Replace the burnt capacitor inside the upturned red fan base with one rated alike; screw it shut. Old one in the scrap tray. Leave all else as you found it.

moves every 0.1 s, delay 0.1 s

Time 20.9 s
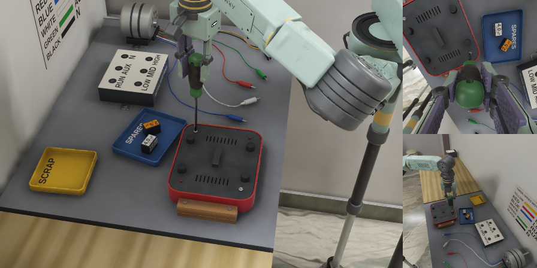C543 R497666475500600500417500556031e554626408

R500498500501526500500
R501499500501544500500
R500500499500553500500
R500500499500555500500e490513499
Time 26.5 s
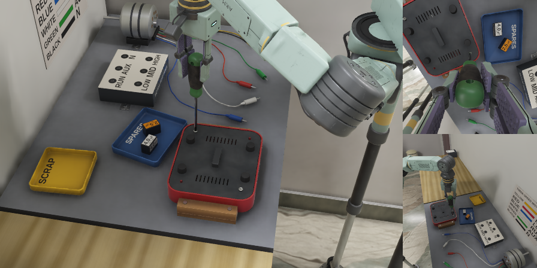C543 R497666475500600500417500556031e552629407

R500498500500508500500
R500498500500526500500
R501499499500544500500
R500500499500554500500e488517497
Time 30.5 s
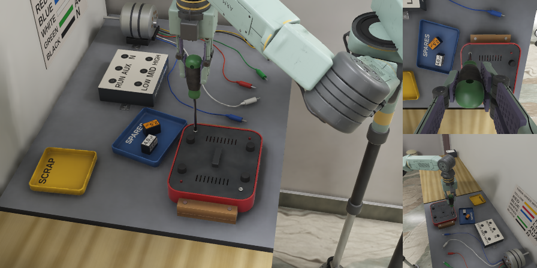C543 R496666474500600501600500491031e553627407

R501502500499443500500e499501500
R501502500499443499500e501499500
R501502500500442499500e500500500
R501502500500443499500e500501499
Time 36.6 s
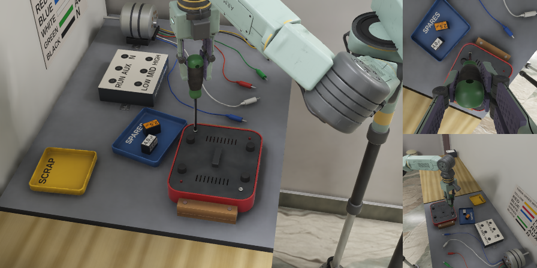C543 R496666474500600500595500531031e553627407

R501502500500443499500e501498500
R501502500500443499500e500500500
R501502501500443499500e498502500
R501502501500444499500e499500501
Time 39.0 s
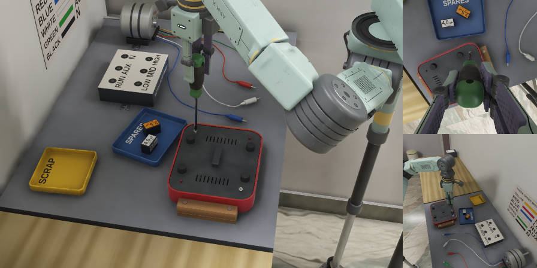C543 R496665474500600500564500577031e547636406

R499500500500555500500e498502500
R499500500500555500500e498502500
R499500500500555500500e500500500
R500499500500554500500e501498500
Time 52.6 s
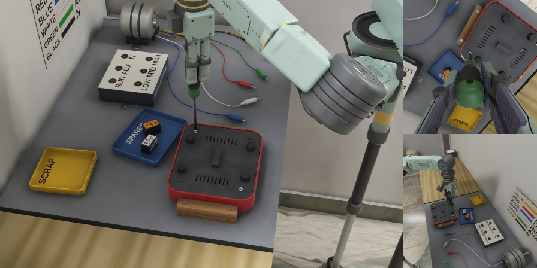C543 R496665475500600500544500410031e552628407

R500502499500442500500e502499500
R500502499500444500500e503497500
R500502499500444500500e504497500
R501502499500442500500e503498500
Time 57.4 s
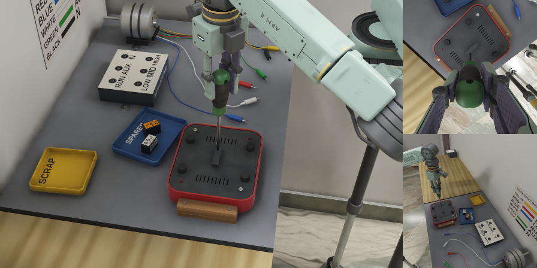C543 R508657450500600500584499555031e572632398

R506501487500546500500e514501497
R506501486500546500500e514501497
R506501486500546500500e516501497
R506502487500546500500e515500498
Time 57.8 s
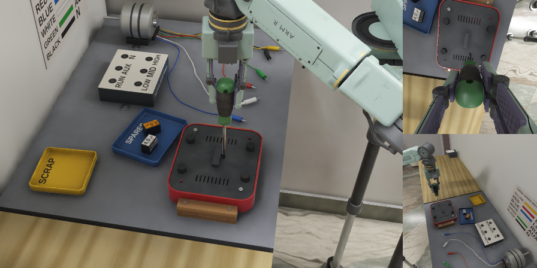C543 R511658444500600500600500491031e578633397

R506503488500547500500e515499499
R506503488500546500500e514500499
R506504488500546500500e513502498
R506505487500546500500e513503498
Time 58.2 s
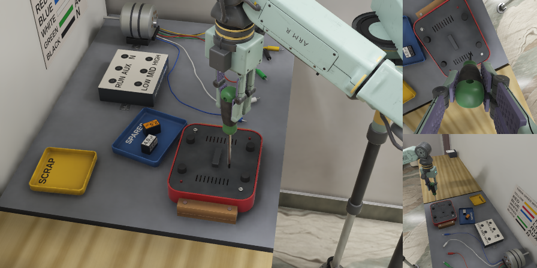C543 R513659439500600500577500437031e584633396

R506505488500546500500e514502499
R506505489500543500500e510507497
R505505490500538500500e510505498
R504504493500527500500e507504498
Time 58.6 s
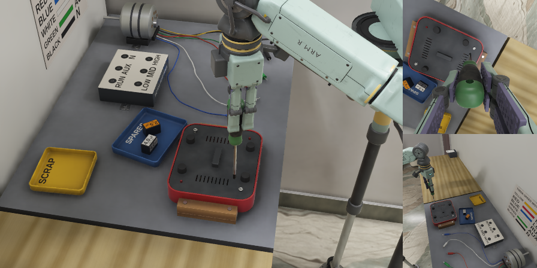C543 R516661434500600501516500401031e589635395

R503503496500518500500e502505498
R501501499499509500500
hold
R500499500500500500500
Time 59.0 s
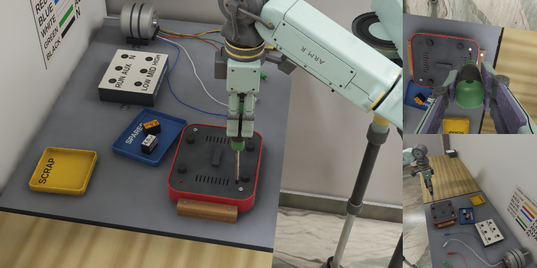C543 R517662432500600500493500400031e591637394

hold
hold
hold
R501501500500504500500
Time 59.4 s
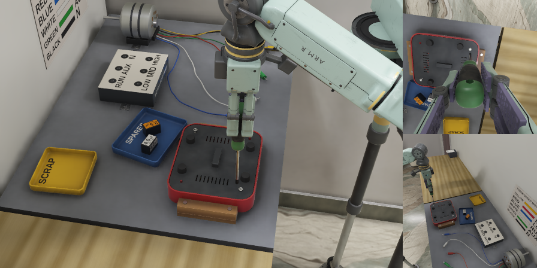C543 R517662432500600500494500400031e591637394

R503502500500508500500
R505504500500512500500
R506506500500514500500
R504507500500511500500e505505498
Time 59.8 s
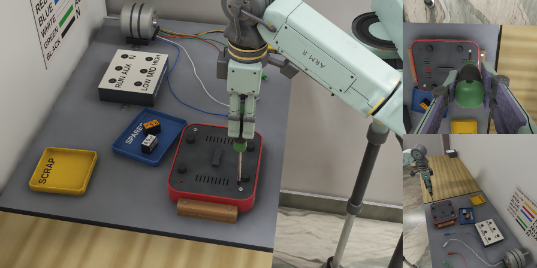C543 R518663432500600500481500402031e590639393

R501507501e509498500
R500506501500501500500e505497501
R500506500500497500500
R499504499500478500500
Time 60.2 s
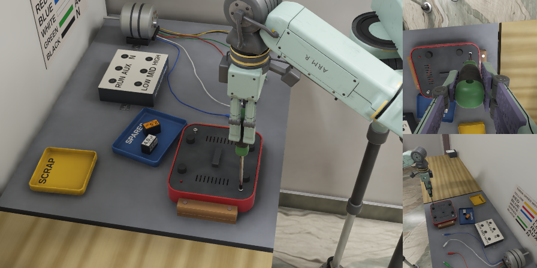C543 R519666432500600500474500403031e592640393

R499503499500457501500e517478510
R499503499500446501500e515481509
R499503499500444500500e508492504
R499503499500443500500e503499501
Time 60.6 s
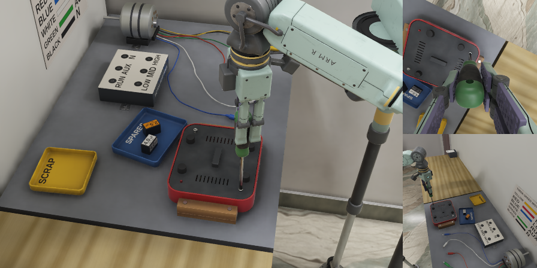C543 R519666432500600500533500406031e597634396

R500503498500442500500e503501500
R500503498500443500500e503500500
R500503499500443500500e503500500
R501503499500443500500e502501500
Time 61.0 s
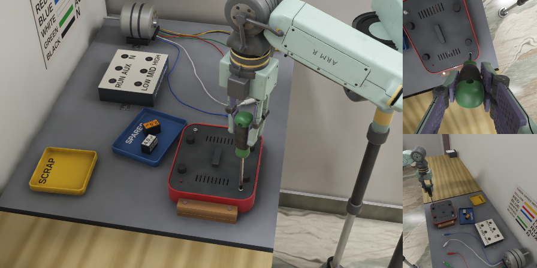C543 R519666431500600501592500460031e598633396

R501503499500444500500e503501500
R501503499500443500500e502501500
R501503500500443500500e500503499
R501503500500444500500e500504498
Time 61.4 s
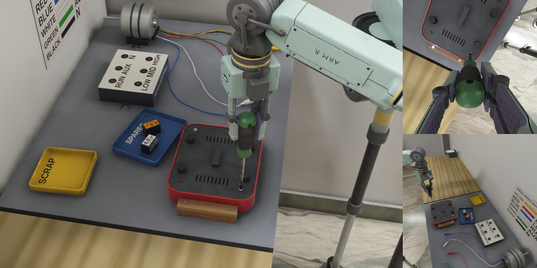C543 R520666431500600500592500540031e598633397

R501503500500444500500e500503499
R501503500500443500500e501501500
R501503501500444499500e501500500
R501503501500442499500e502499500
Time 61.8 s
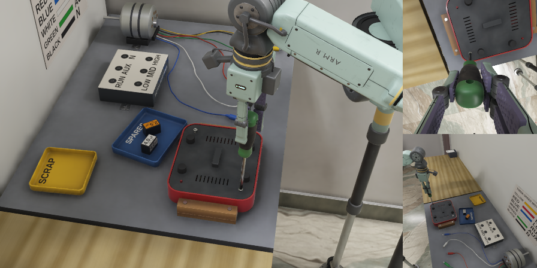C543 R520666431499600500535500594031e599633396

R501503501500442500500e500502499
R500503501501444500500e499504498
R500503501501444499500e499501499
R499503501501444499500e500500500
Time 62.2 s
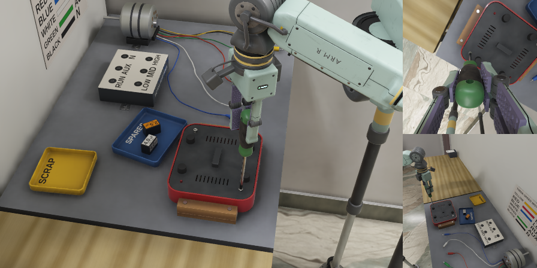C543 R520666432499600500456500590031e599633396

R500503501501442500500e500501500
R499503501501442500500e499504498
R499503501501446500500e499502499
R499503501501465500500
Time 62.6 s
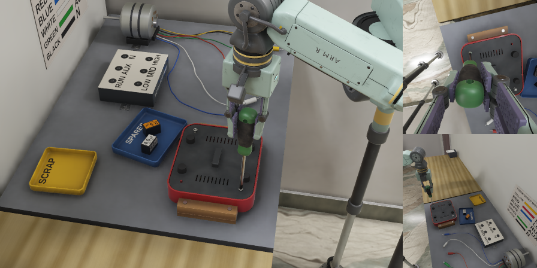C543 R520666432500600500404500529031e598633396

hold
hold
hold
R500501500501502500500
R500499500501508500500
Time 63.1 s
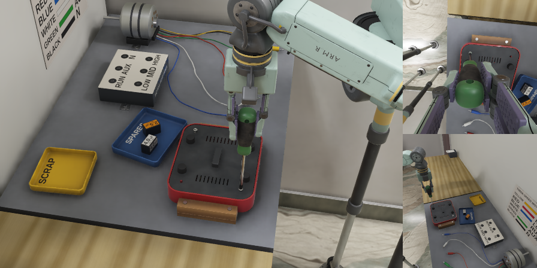C543 R520666432500600500400500510031e599632397

R500498500501526500500
R500498500500545500500e491514493
R500500499500553500500e497504498
R501500499500555500500e501500500
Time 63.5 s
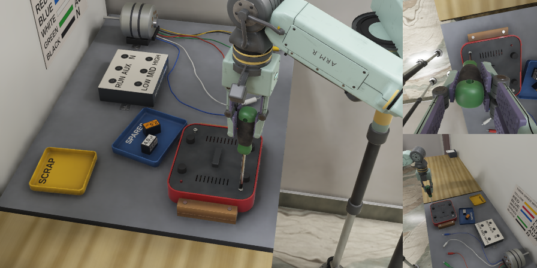C543 R520666432500600500406500535031e596636395

R501500499500555500500e503497501
R500500499500556500500e502500500
R500500499500554500500e500502499
R500500499500555500500e500501500
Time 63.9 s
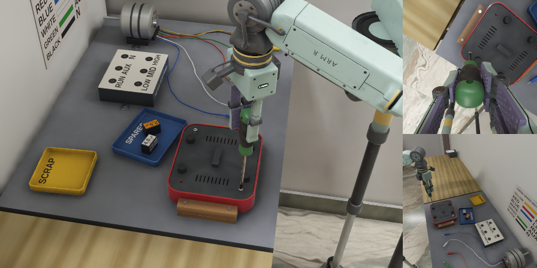C543 R520666432500600500469500595031e597636395

R499500499500555500500e500500500
R499500499500555500500e498502499
R499500499500555500500e498503498
R499500499500555500500e500500500
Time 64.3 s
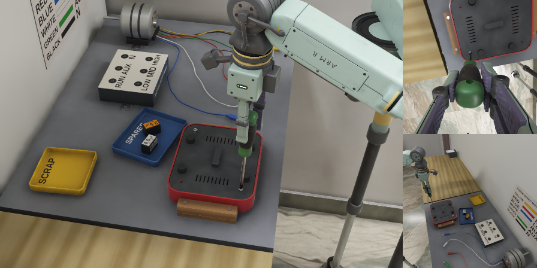C543 R520666431500600500548500588031e596636395

R499500500500555500500e502495502
R499500500500555500500e501496502
R499500500500555500500e499500500
R499500500500556500500e497502499
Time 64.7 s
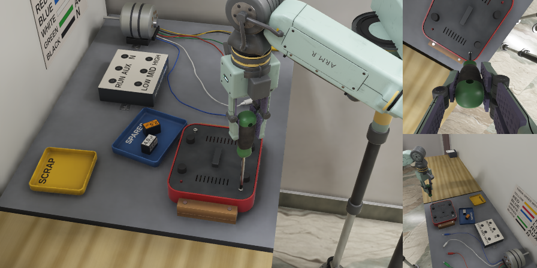C543 R520666431500600500596500528031e596636395

R499500501500555500500e499499500
R499500501499556500500e499499500
R499500501500555501500e498502499
R499500501500555500500e498503498
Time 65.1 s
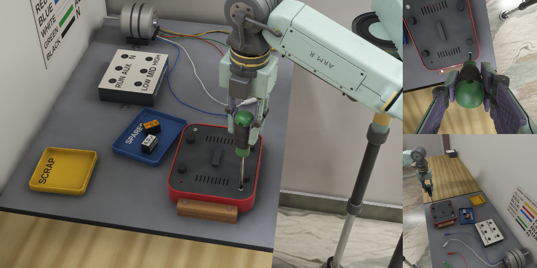C543 R519666431500600500586500449031e596636395

R500500501500555500500e500500500
R500500501499555501500e497505498
R500500501500556501500e497507497
R500500501500552500500e492512495
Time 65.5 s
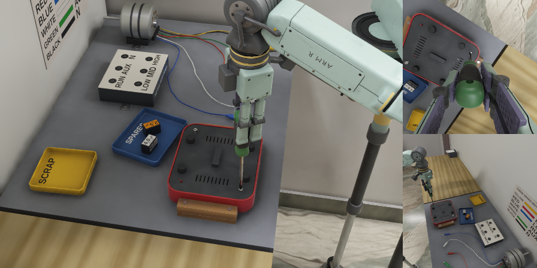C543 R519666432500600500523500403031e595637394

R500502501500532500500
R500503500500508500500
R500503500500479501500
R500503499500457501500e518478510
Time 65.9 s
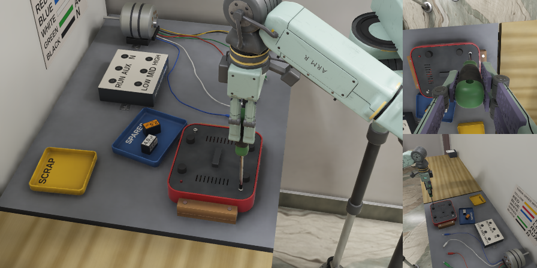C543 R519666432500600500475500403031e592641393

R499502499500446500500e517476511
R499502499500444500500e509487506
R499502499500443500500e504495502
R500502498500444500500e501502499
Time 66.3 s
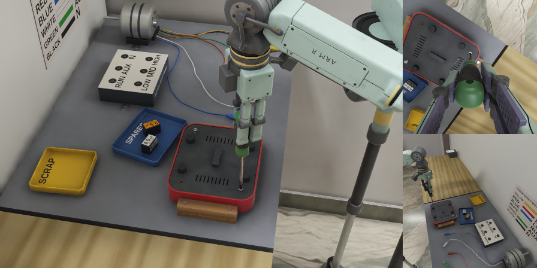C543 R519666432500600500544500410031e597633396

R500502499500443500500e500504498
R500502499500443500500e501503499
R501502499500442500500e502501500
R501502499500444500500e503500500
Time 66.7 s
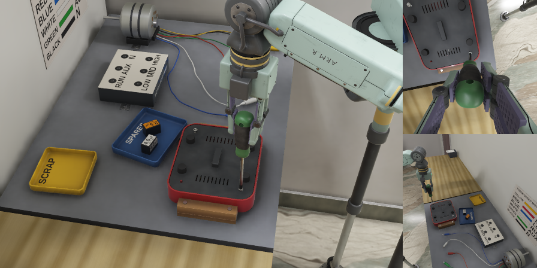C543 R519666431500600500595500470031e597633396

R501502499500443500500e503500500
R501502500500443500500e502499501
R501502500500443500500e502499501
R501502500500442500500e500501500
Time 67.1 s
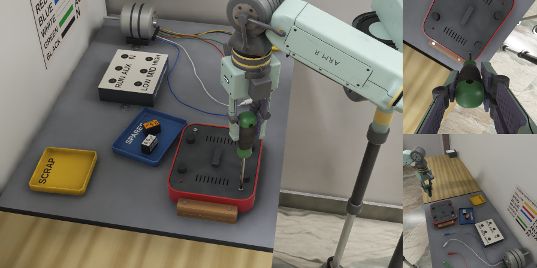C543 R520666431500600500588500548031e598633396

R501502501500443500500e500503499
R501502501500444500500e500502499
R501502501500442500500e501500500
R500502501500443500500e501499500
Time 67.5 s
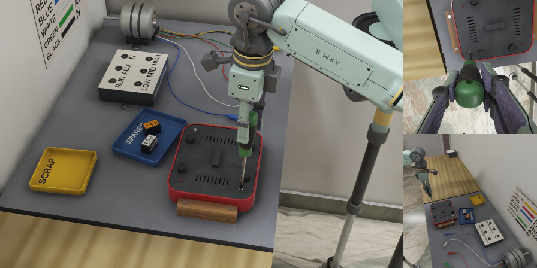C543 R520666431500600500525500597031e598633396

R500502501500442500500e500501500
R500502501501443500500e499502499
R500502501501443500500e499502499
R499502501500442500500e500499500
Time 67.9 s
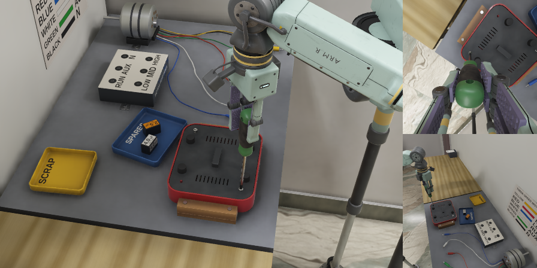C543 R520666432500600500447500585031e598633396

R499502501500442500500e500499501
R499502501501446500500e500500500
R499502500501467500500e500502499
R499502500500487500500
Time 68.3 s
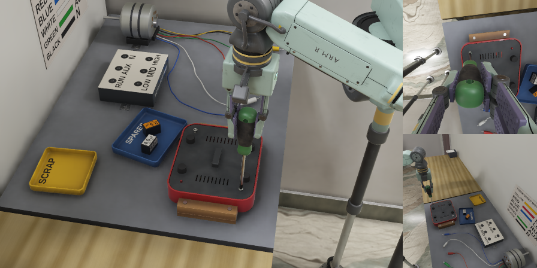C543 R520666432500600500402500520031e598633397

hold
hold
R500500500500502500500
R500498500500508500500
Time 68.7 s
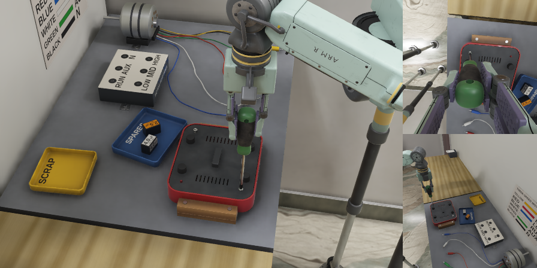C543 R520666432500600500400500510031e598633397

R501498500500526500500
R501499500500544500500e494512494
R500500499500553500500e499504498
R501500499500554500500e504496502
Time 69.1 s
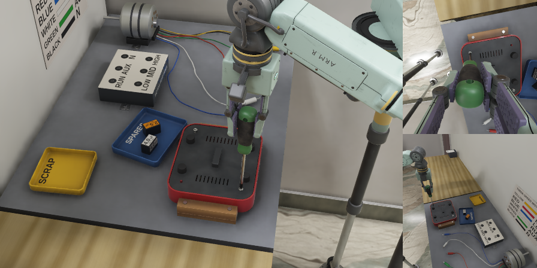C543 R520666432500600500410500545031e596636395

R501500499500555500500e504497501
R500500499500556500500e501501499
R500500499500555500500e498504498
R500500499500554500500e500501500
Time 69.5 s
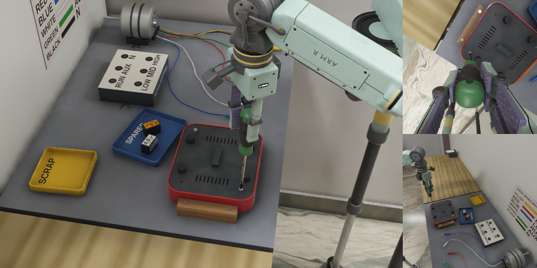C543 R520665432500600500470500595031e597636395

R499500499500555500500e503496502
R499500499500555500500e502496502
R499500499500556500500e499500500
R499500499500556500500e497504498
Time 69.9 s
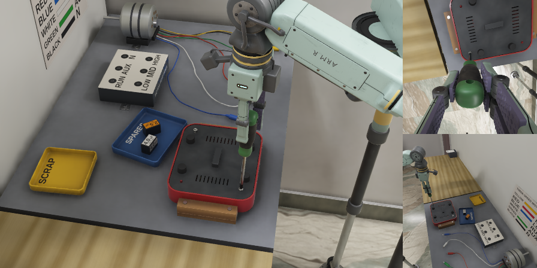C543 R520666431500600500547500588031e597635395

R499500500500555500500e498501499
R499500500500556500500e499499500
R499500500500555500500e498501500
R499500500500554500500e497503499
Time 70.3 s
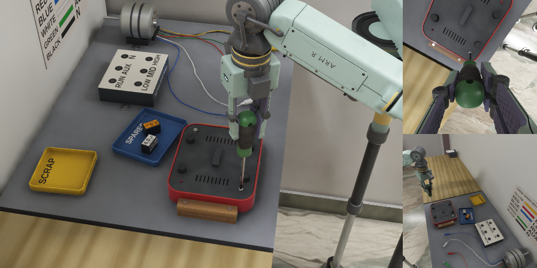C543 R520666431500600500597500526031e596636395

R499500501500556500500e499500500
R499499501500554500500e501498500
R499499501499555500500e498499500
R499500501500556500500e500499500
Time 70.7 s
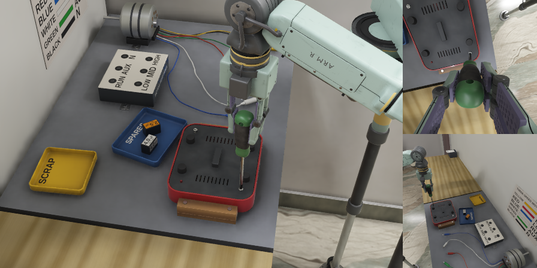C543 R519666431500600500586500450031e595636395

R500500501500555500500e501499500
R500500501500555501500e501502499
R500500501500555501500e494508497
R500501501500551500500
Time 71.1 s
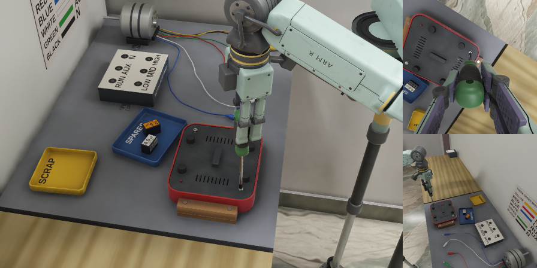C543 R519665432500600500523500403031e595636394

R500502501500534500500e490515494
R500504500500509500500
R500504500500479500500
R499503499500456500500
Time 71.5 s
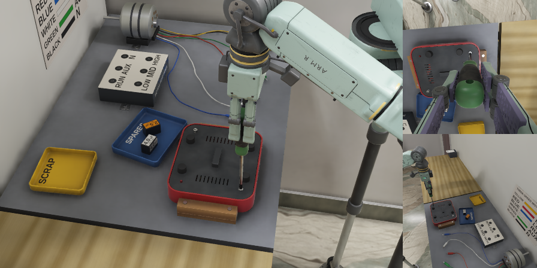C543 R519666432500600500475500403031e592641393

R499502499500445500500
R500502499500444500500e511486507
R500502499500443500500e505495503
R500502499500443500500e502501500
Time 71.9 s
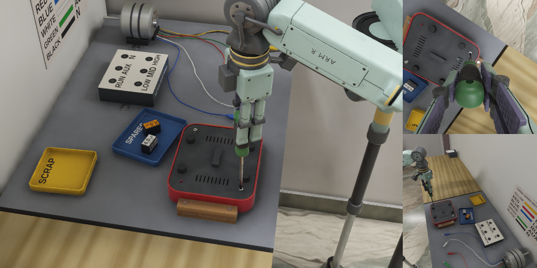C543 R519666432500600500544500410031e597633396

R500502499500443500500e502500500
R501502499500443500500e503500500
R501502499500443500500e503500500
R501502499500442500500e501503499
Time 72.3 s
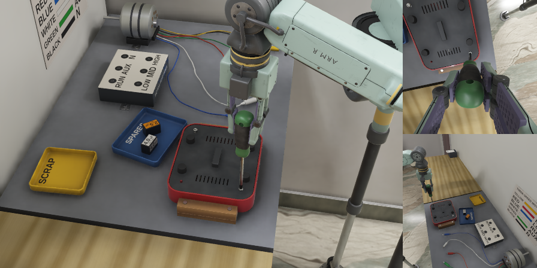C543 R519666431500600500595500469031e598633396

R501502499500442500500e500504498
R501502499500443500500e501502499
R501502500500444500500e502500500
R501502500500443500500e502499501
